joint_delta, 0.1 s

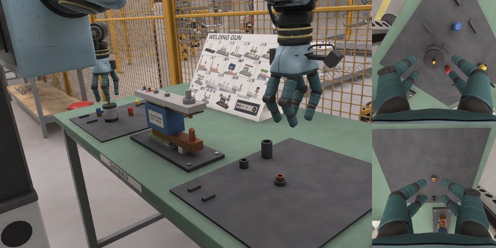R joints 68 89 -77 118 -95 82 30, 380 -384 166, 0 0 -100, -100 1 0, 27, tips 19 -22 131, 19 22 131, -19 22 131, -19 -22 131. L joints 89 99 -114 131 -107 71 79, 305 373 100, 0 0 -100, 71 70 0, 64, tips 19 40 131, 19 -40 131, -19 -40 131, -19 40 131. Torso joints 805. Base. Camera -129 -778 381, 52 79 -33, 81 -58 -9

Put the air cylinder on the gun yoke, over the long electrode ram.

R500500500500500500500499i500500500m500500500r500500500 L497499496499494492504501t500500500i500500500m500500500r500501500 B500500500
